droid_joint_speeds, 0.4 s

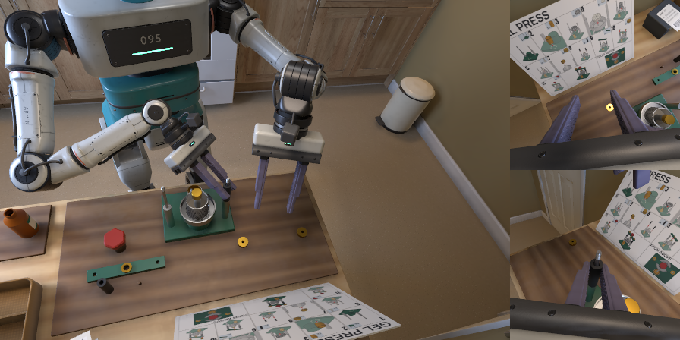R joints 53 19 -73 123 -164 81 56, 471 71 178, 69 43 -59, 53 -85 0, 20. L joints 78 23 -46 83 -117 102 16, 604 115 299, 37 -22 -90, -51 -86 0, 58. Torso joints 382. Base. Camera 840 -124 860, -48 35 -81, 44 89 12

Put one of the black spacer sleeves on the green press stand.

[0.00, -0.01, 0.00, -0.01, 0.02, 0.00, 0.00, 0.73, 0.00, 0.00, 0.00, 0.00, 0.00, 0.00, 0.00, 0.54, 0.000, 0.000, 0.000, 0.000]
